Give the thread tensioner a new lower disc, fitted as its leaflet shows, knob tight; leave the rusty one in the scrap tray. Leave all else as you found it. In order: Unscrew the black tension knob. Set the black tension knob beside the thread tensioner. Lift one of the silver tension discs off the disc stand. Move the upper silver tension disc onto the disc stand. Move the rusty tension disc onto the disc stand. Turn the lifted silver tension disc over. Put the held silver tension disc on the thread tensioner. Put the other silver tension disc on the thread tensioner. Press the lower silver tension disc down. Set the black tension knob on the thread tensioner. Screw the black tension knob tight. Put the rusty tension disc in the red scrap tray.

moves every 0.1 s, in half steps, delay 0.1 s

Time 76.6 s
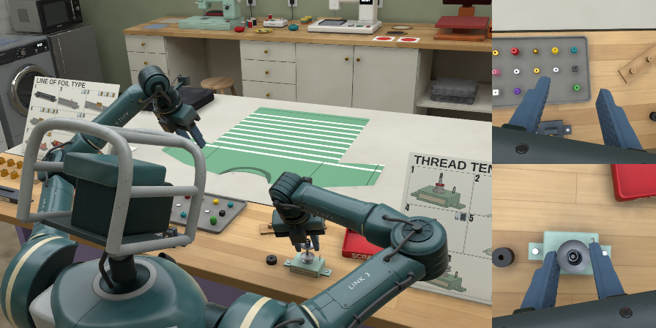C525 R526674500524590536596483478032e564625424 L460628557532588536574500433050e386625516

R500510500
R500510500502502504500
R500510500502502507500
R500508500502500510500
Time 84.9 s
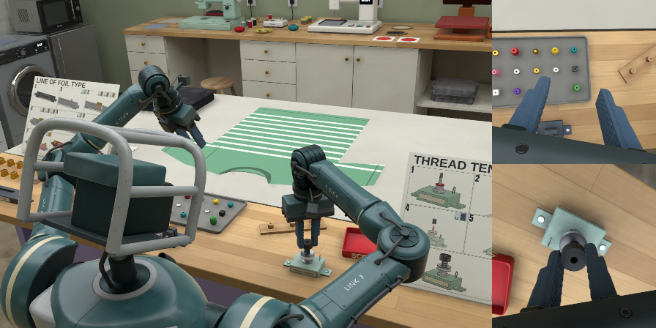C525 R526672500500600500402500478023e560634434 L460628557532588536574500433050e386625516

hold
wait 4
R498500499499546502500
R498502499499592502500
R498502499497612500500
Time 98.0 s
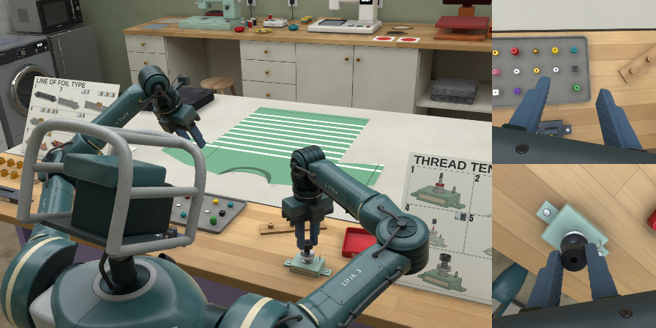C525 R526672500500600501597499524025e560627433 L460628557532588536574500433050e386625516

R498502499497616500500
R498502499497614500500
R498502499497616500500
R498502499497614500500e495484496
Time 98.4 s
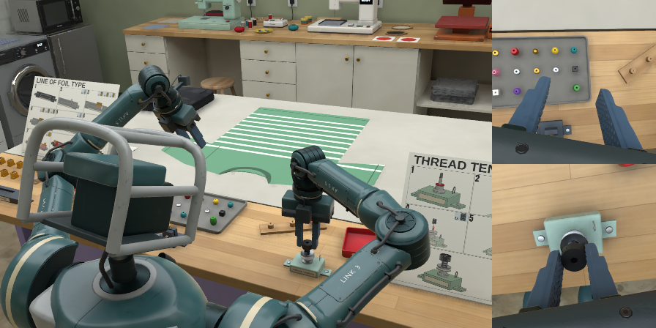C525 R526672500500600501583500444025e559624432 L460628557532588536574500433050e386625516

R498502499497606500500
R498502499497570500500
R498502499499528502500
hold
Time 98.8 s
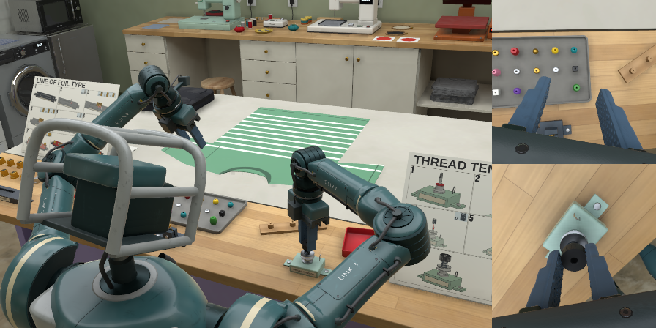C525 R526672500501600501537500407025e559622431 L460628557532588536574500433050e386625516

hold
R500500500500500500500
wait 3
R500500500500498500510
R498500499499490502506
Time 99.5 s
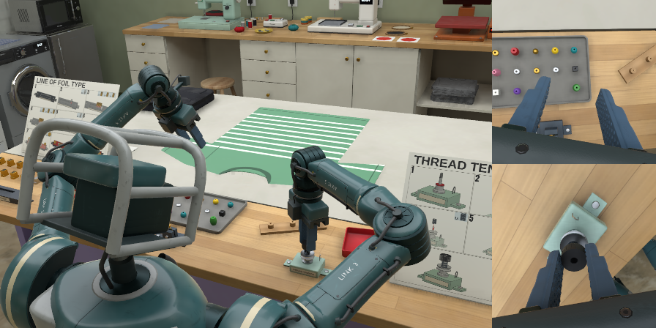C525 R526672500500600501535501406026e559622431 L460628557532588536574500433050e386625516

R498498499499452502500
R500498500502410501500
R500498500503390500500
R500500500503386500500
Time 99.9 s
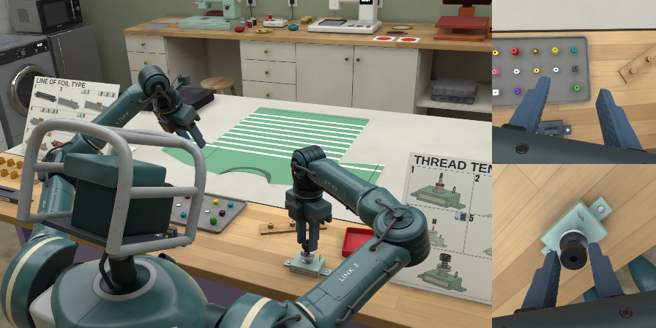C525 R526672499499600500571500429031e559625432 L460628557532588536574500433050e386625516

R500500500503384500500
R502500501503384500500e500506503
R500500500503384500500
R499500502502386501500
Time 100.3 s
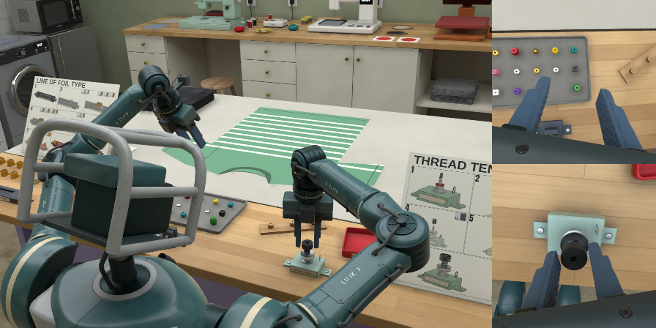C525 R526672500500600500600500504031e560627432 L460628557532588536574500433050e386625516

R500502500502384501500
R500502500503384500500
R500500500503384500500
R500498500503386500500
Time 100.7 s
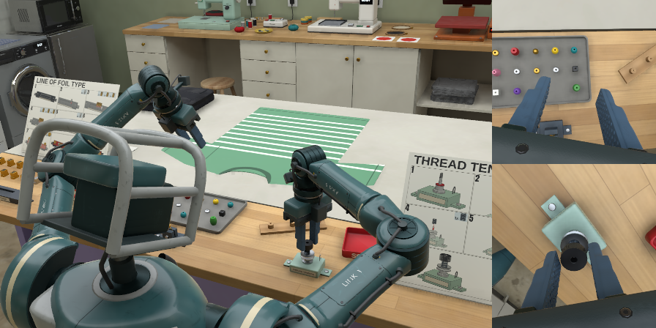C525 R526672500500600500564500577031e560630433 L460628557532588536574500433050e386625516

R500500500502386501500
R500502500502386501500e500506503
R500500500503384500500
R500500500503384500500
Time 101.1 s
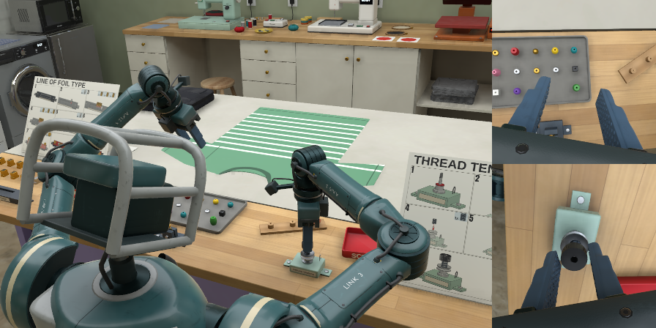C525 R526672500500600500498500600031e560632434 L460628557532588536574500433050e386625516

R501500498502386501500
R500502500502384501500
R500500500503384500500
R498500499503386500500e500502500
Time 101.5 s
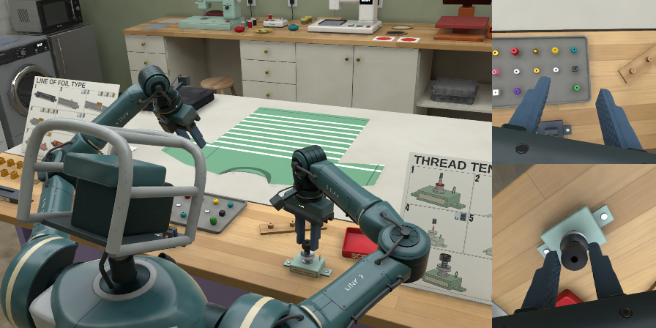C525 R526672500499600500418499557031e561634434 L460628557532588536574500433050e386625516

R500500500503386500500
R500500500503392500469
R500500500500430500500
R500500500500478500500
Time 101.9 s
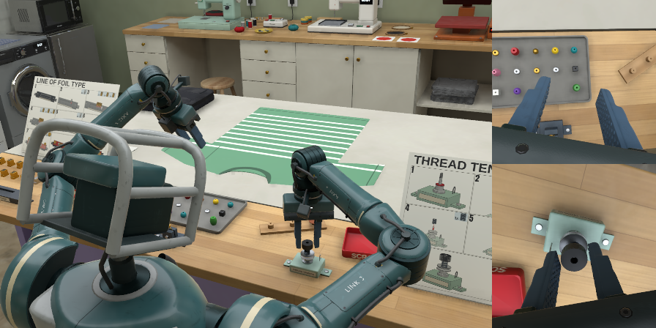C525 R526672499500600501401500484026e561635434 L460628557532588536574500433050e386625516

R500500500498540499500
R500500500498588499500
R500500500497612500500
R500500500497616500500
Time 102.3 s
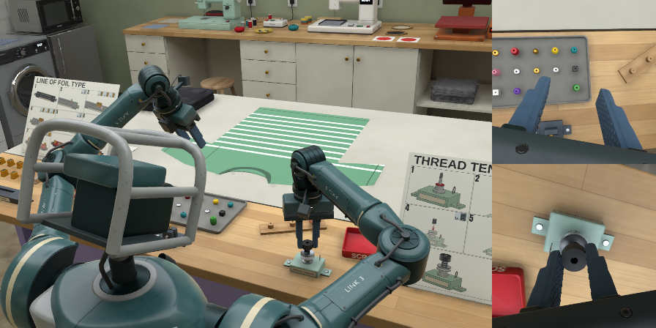C525 R526672499500600500402500519024e560635434 L460628557532588536574500433050e386625516

R500500500497616500500e498486499
R500500500498616499500
R500500500498618499500
R500500500498616499500
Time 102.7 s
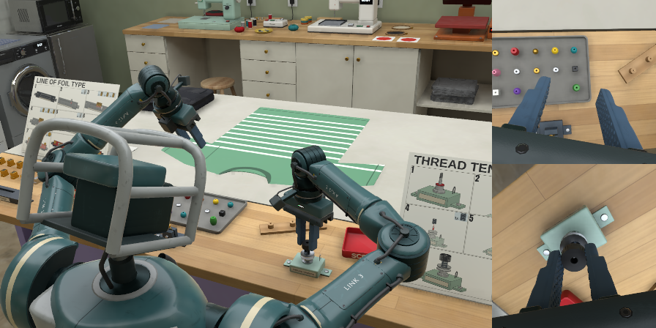C525 R526672500500600500448500586024e560632434 L460628557532588536574500433050e386625516

R500500500497616500500
R500500500497616500500
R501500498496616499500e498484496
R501500498496616499500
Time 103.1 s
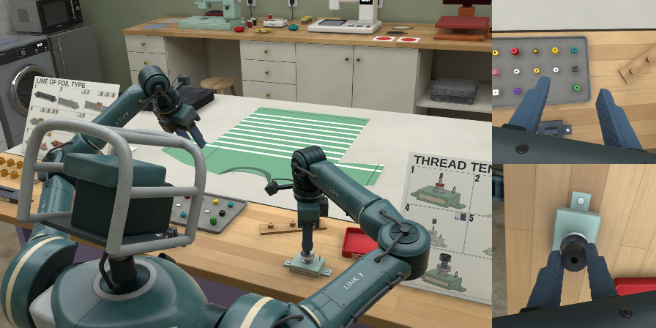C525 R525672500499600501528499596024e560630433 L460628557532588536574500433050e386625516

R501500498496616499500
R501500498496616499500
R500500500497616500500
R500500500497614500500
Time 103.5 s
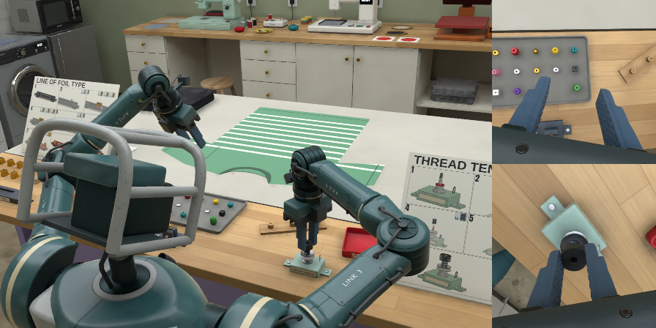C525 R526672500500600500590500543024e560628433 L460628557532588536574500433050e386625516

R500500500497616500500
R500502500497616500500e496484499
R500502500497616500500
R500502500497616500500
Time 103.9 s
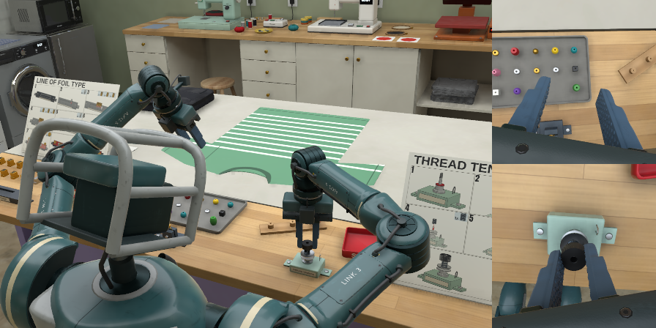C525 R526672500500600501596500473023e560626432 L460628557532588536574500433050e386625516

R500502500497616500500
R500502500497608500500
R500502500497568500500
R500502500497528500500
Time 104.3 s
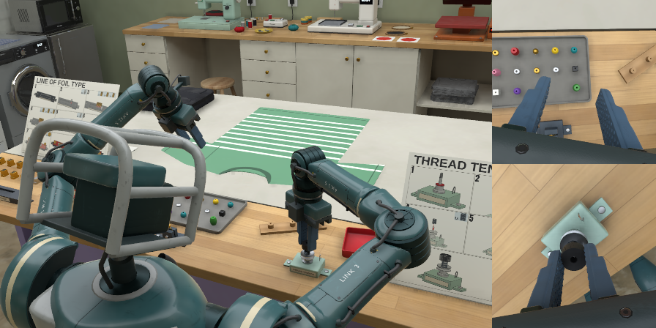C525 R526673500500600501540501408023e559623432 L460628557532588536574500433050e386625516

hold
hold
R500500500500498500510
R500500500500490500508
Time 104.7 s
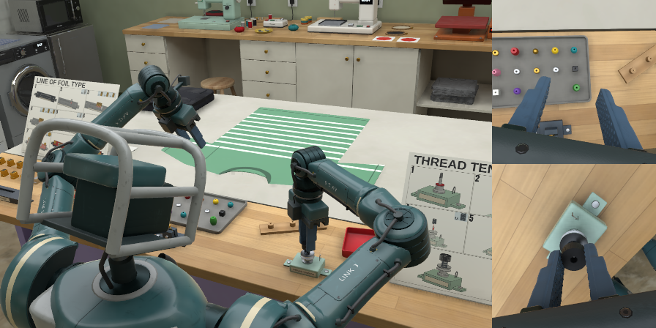C525 R526673500500600500535500406023e559623432 L460628557532588536574500433050e386625516

R500498500500452500500e499500502
R500498500500412500500
R500498500503390500500
R500500500503386500500
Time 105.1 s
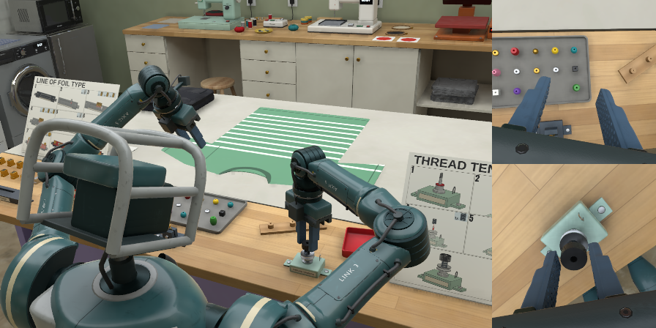C525 R526672500500600500571500429031e559625432 L460628557532588536574500433050e386625516

R500500500502384501500
R500500500502386501500
R500502500502384501500e502508501
R500500500503384500500
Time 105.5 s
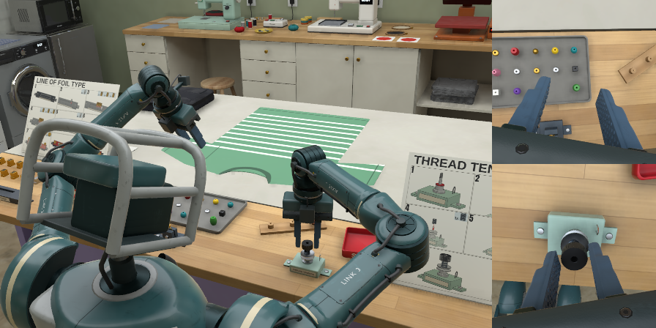C525 R526672500500600500600500494031e560627433 L460628557532588536574500433050e386625516

R500500500503386500500
R500500500503384500500
R500500500502384501500
R500500500502384501500
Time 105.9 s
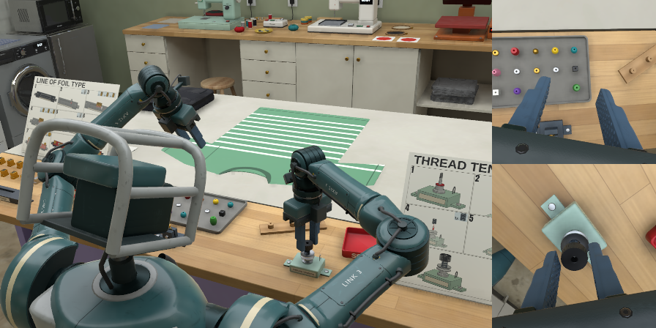C525 R526672500500600500572500569031e560629433 L460628557532588536574500433050e386625516

R500502500502384501500
R500500500503386500500e500506503
R500500500503386500500
R500500500502384501500
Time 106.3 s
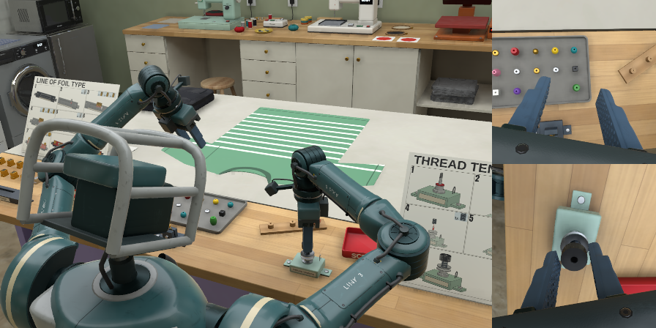C525 R526672500500600500488500599031e560632434 L460628557532588536574500433050e386625516

R500502500502384501500
R500500500502386501500e501504498
R498500499503386500500
R500500500503384500500
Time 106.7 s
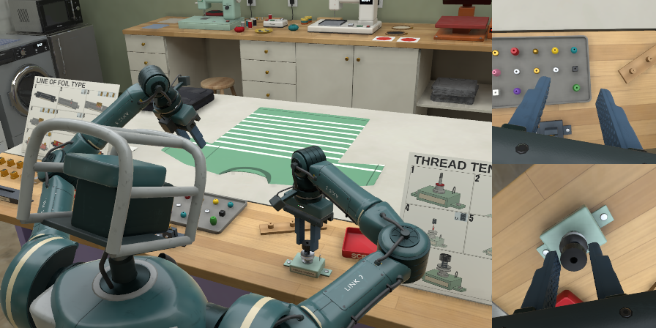C525 R526672500500600500425500566031e561634434 L460628557532588536574500433050e386625516

R500500500502384501500
R500500500502392501469
R500500500503430500500
R500500500500480500500
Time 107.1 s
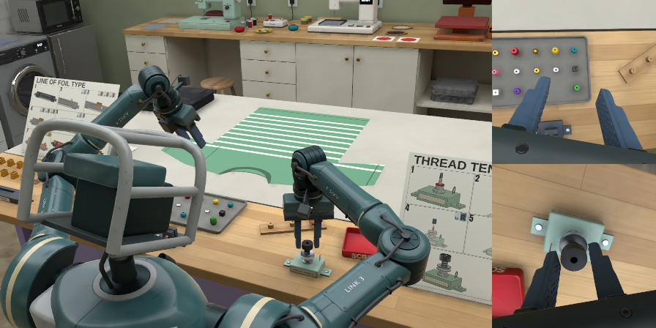C525 R526672500500600500401500483031e561636434 L460628557532588536574500433050e386625516

R500500500498540499500
R500500500498588499500
R500500500498612499500e500488497
R500500500497616500500
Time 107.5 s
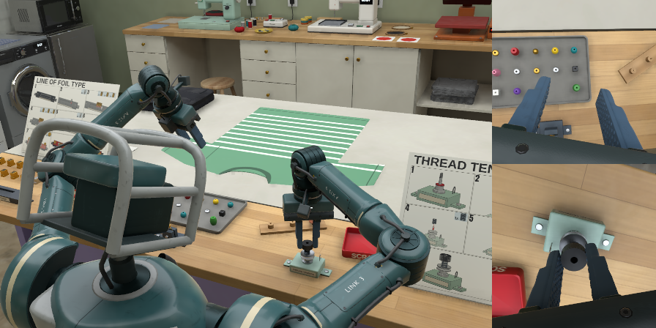C525 R526672500500600500402500519025e561635434 L460628557532588536574500433050e386625516

R500500500497616500500
R500500500497616500500
R500500500498614499500
R500502500498616499500e500484494
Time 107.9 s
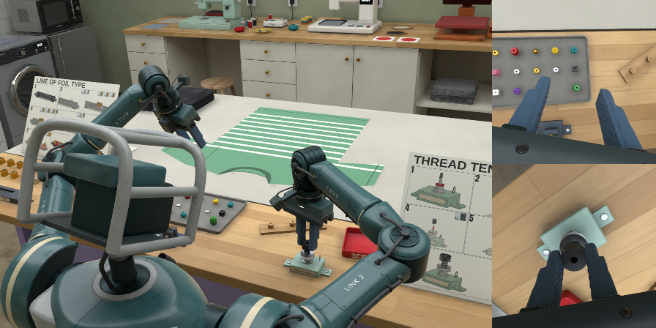C525 R526672500500600500448499585024e561633434 L460628557532588536574500433050e386625516

R500502500497616500500
R500502500496616499500
R500502500496616499500
R500502500497616500500
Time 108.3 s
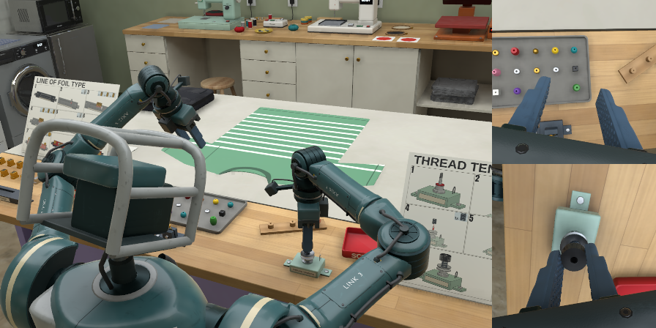C525 R526672500500600500528500596024e560630433 L460628557532588536574500433050e386625516

R500502500497616500500
R500502500497616500500
R500502500497616500500
R500502500497614500500e498484496
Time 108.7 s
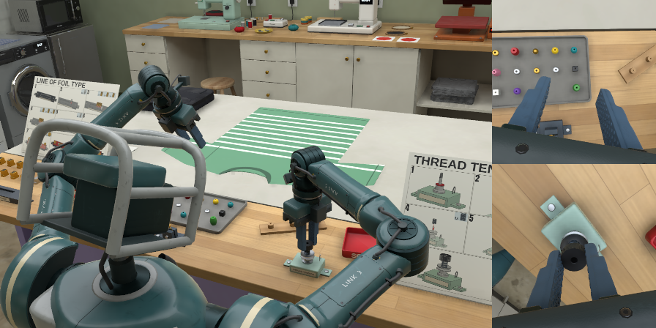C525 R526673500501600500590499543024e560629433 L460628557532588536574500433050e386625516

R498502499497616500500
R498502499497616500500
R498502499497616500500
R498502499497616500500
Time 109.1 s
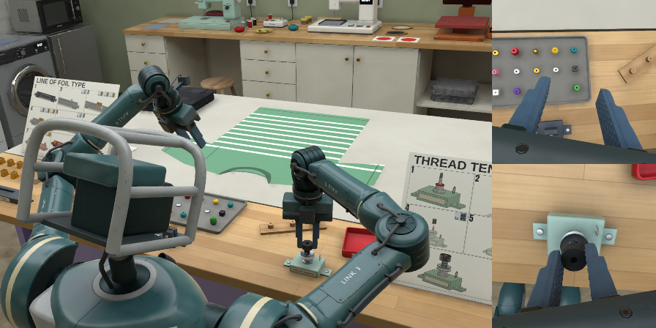C525 R526673500500600500593500463024e560626432 L460628557532588536574500433050e386625516

R498502499497616500500
R498502499497608500500
R498502499497570500500e496488499
hold
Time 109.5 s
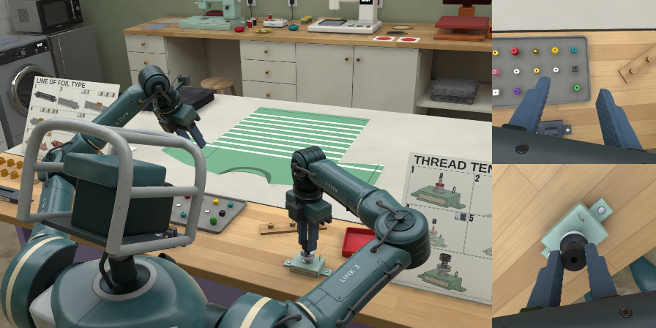C525 R526673500500600501547500412024e559624432 L460628557532588536574500433050e386625516

hold
R498502499500500500500
hold
hold
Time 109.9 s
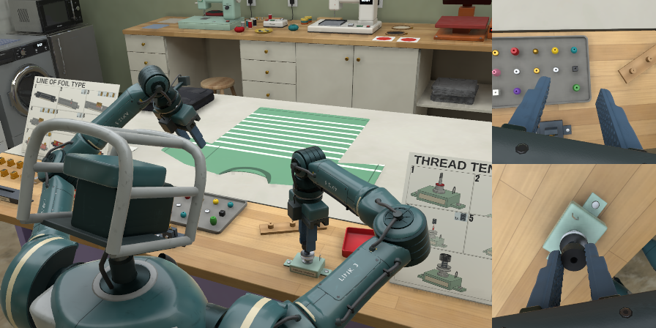C525 R526673500500600500535500406024e559623432 L460628557532588536574500433050e386625516

R500500500500500500500
hold
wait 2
R500500500500498500510
R498500499500488500507
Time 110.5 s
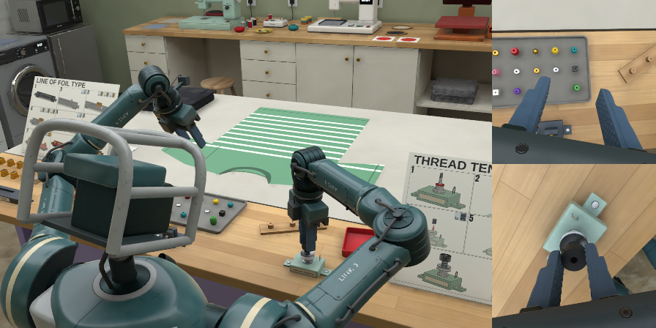C525 R526673500500600500535500406030e559623432 L460628557532588536574500433050e386625516

R500498500502450501500
R500498500502410501500
R502498501503390500500
R499500502503388500500
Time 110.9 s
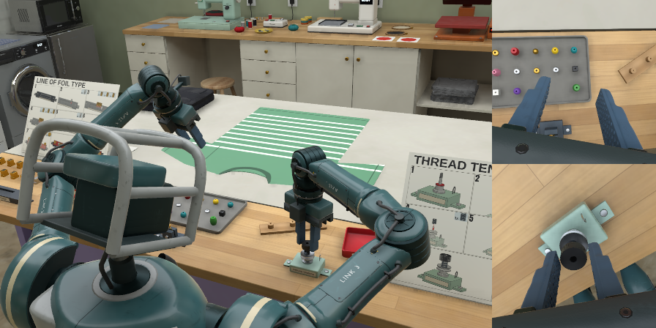C525 R526672499500600500571500429031e559625432 L460628557532588536574500433050e386625516

R500500500503384500500
R500500500502386501500
R500500500502384501500e502508501
R500500500503386500500
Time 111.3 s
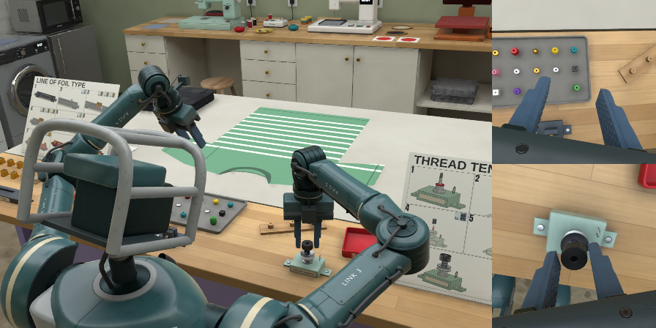C525 R526672500499600500599500514031e560628433 L460628557532588536574500433050e386625516

R500500500503384500500
R500500500503384500500
R500500500502384501500
R500502500502386501500
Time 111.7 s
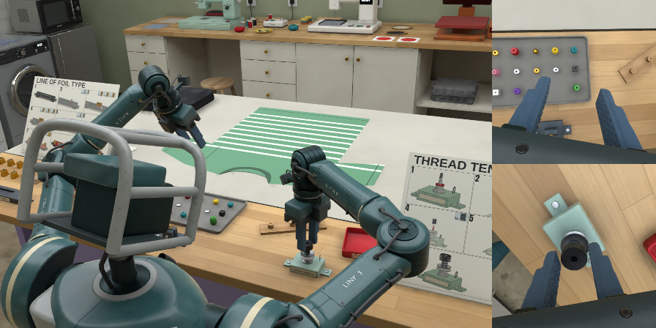C525 R526672500500600500556500583031e560631433 L460628557532588536574500433050e386625516

R500502500503384500500e500508503
R500500500503386500500
R500500500503384500500
R500500500502384501500
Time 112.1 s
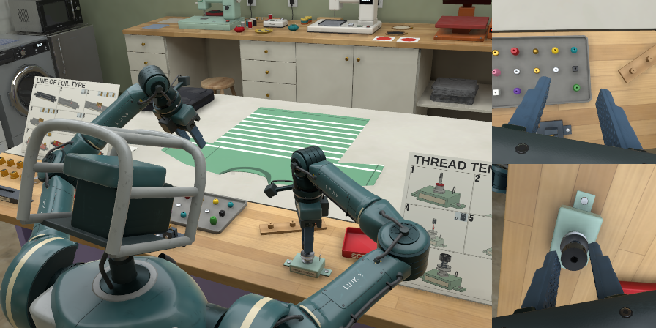C525 R526672500500600500476500597031e560633434 L460628557532588536574500433050e386625516

R500500500502386501500
R500500500502384501500e500502500
R500502500503386500500
R500500500503384500500
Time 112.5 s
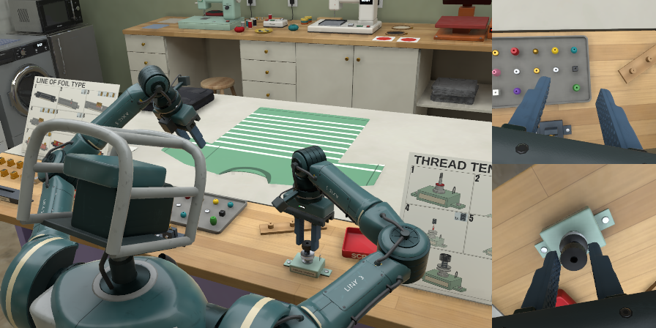C525 R526672500500600500418500558031e560634434 L460628557532588536574500433050e386625516

R498500499503384500500
R500500500502394501469
R500500500500430500500
R500500500500478500500
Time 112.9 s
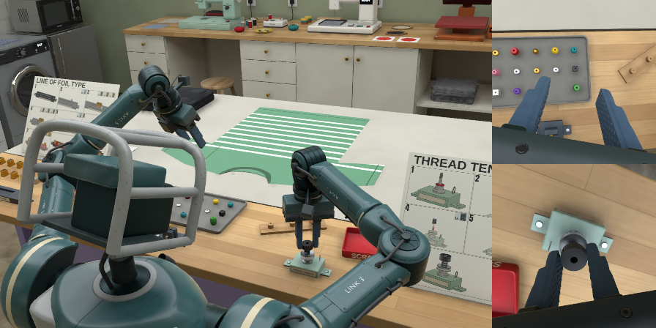C525 R526672500500600500402500481025e560636435 L460628557532588536574500433050e386625516

R500500500500538500500
R500500500498586499500
R500500500498610499500e500488497
R500500500497614500500
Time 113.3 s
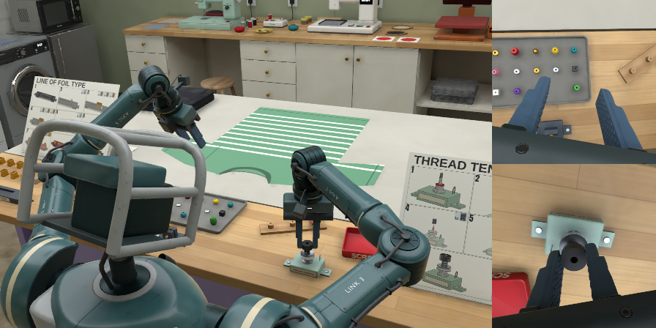C525 R526672500500600500404500529025e561635434 L460628557532588536574500433050e386625516

R500500500497614500500
R500500500497616500500
R500500500498612499500
R500500500497612497500
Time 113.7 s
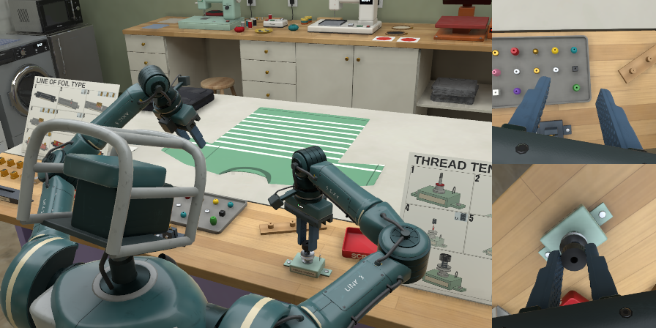C525 R526672500499600501447499585025e561634434 L460628557532588536574500433050e386625516

R500500500496612499500e497488500
R500502500497614500500
R500502500497614500500
R500502500496614499500
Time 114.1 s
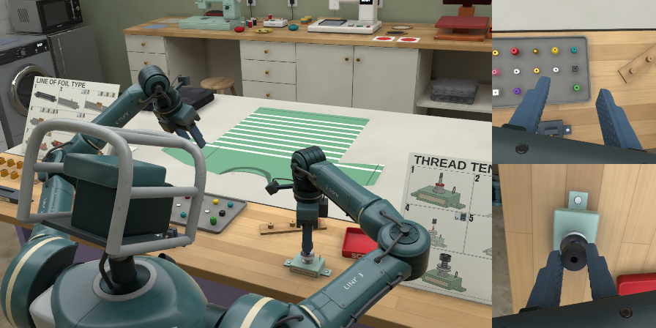C525 R526673500500600501534499594025e561631433 L460628557532588536574500433050e386625516

R500502500496614499500e497484497
R500502500497614500500
R500502500497604500500
R500500500497592500500
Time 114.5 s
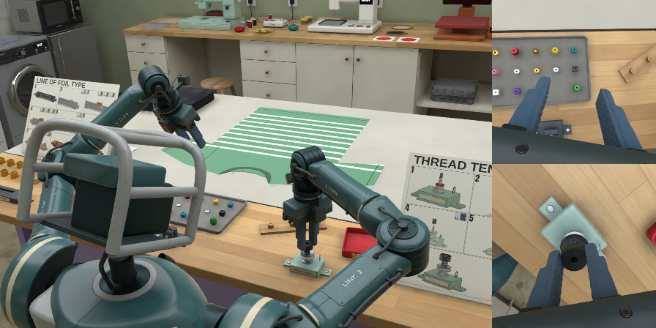C525 R526673500500600501591499541025e560629433 L460628557532588536574500433050e386625516

R498500499497580500500
R498500499499568502500
R498500499499556502500
R500500500499546502500
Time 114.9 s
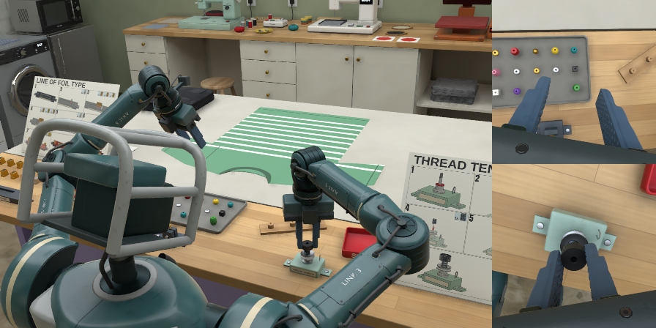C525 R526673499500600500600500492024e560628433 L460628557532588536574500433050e386625516

R500500500500526500500
R500500500500510500500
hold
hold
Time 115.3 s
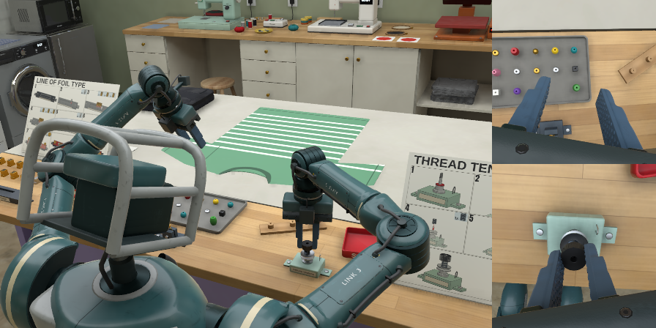C525 R526673499500600500598500481023e560627432 L460628557532588536574500433050e386625516

R500500500500516500500
R500500500500530500500
R500500500499534502500
R500500500499534502500
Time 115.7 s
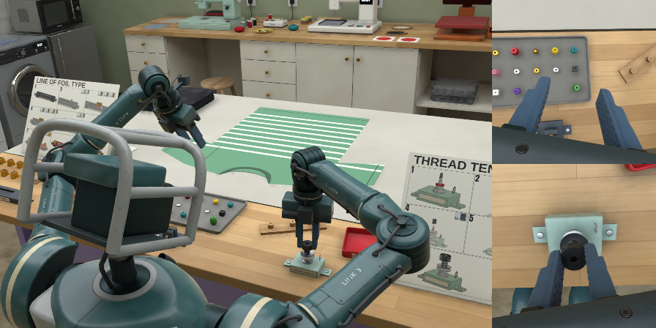C525 R526673499500600500594500466023e560627432 L460628557532588536574500433050e386625516

R500500500500530500500
R500500500500524500500
R500500500500516500500
hold
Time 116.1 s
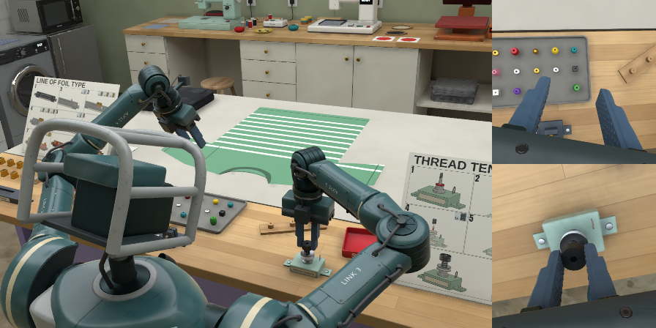C525 R526673499500600501588500452023e560627432 L460628557532588536574500433050e386625516

hold
R500500500499502502517
hold
hold
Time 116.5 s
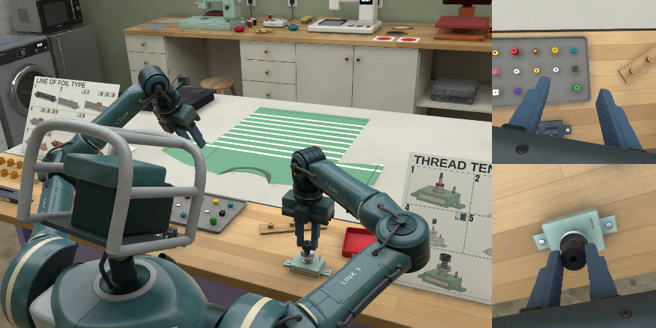C525 R526673499500600500587500451029e560627432 L460628557532588536574500433050e386625516

hold
R499496502500500500505e497492500
R499476502e494480498
R502456507503500500500e492478501
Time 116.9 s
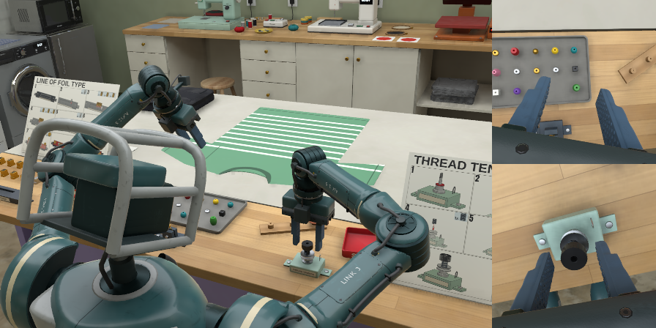C525 R526671500500600500587500451045e559625432 L460628557532588536574500433050e386625516

R509450536517500496500e488478505
R516462571531500492500
R521478599537502490500
R524496612539502491500
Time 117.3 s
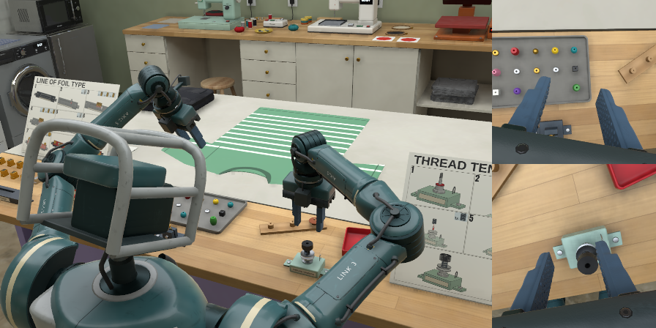C525 R528663512504598518587505451045e556622435 L460628557532588536574500433050e386625516

R525506616540500489500
R525508616539498488500
R522512610524486487500
R521520599507472485500
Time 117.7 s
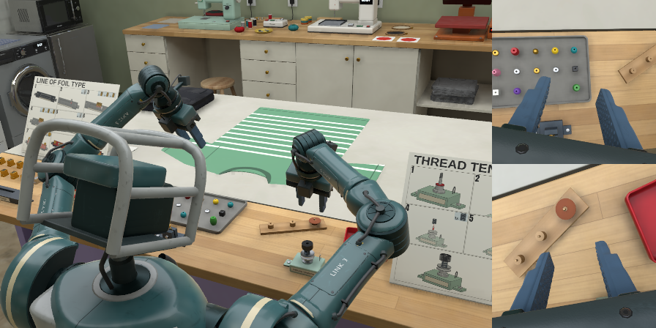C525 R533664536509591540589510456045e551626443 L460628557532588536574500433050e386625516

R513542571500464484500
R508560543499466483500
R504564517499478489500
R502554504
